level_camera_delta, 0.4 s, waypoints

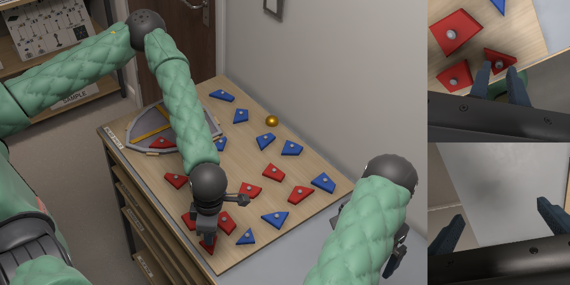R 286 812 523, 0 100 0, -59 0 81, 110. L -22 1024 706, 0 100 0, -12 0 -99, 25. Base. Camera 1084, -1 70 71, 100 1 0

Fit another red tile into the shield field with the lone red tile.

R500500499500500500500 L499516500500499500500 B500500500
